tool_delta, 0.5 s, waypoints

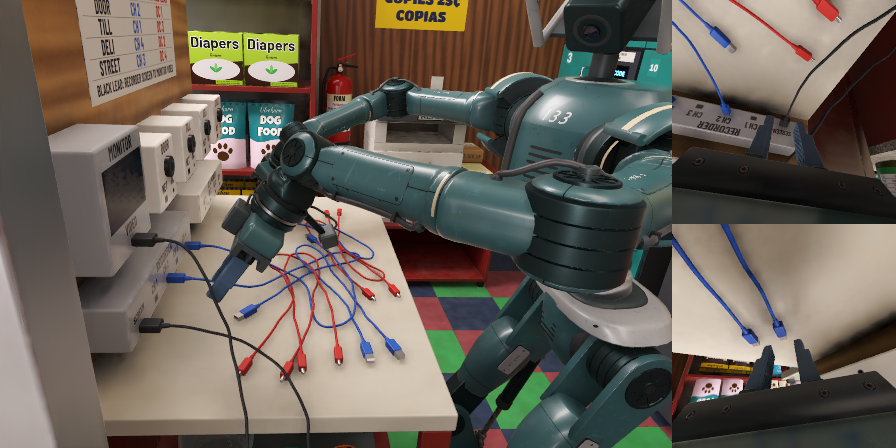R -173 408 1137, -44 82 36, -63 0 -78, 29. L -142 321 551, -57 82 -2, 6 1 -100, 29. Base. Camera 456, 1 38 92, 100 -4 0

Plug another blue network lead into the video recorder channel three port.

R520497528495500492500 L500500500
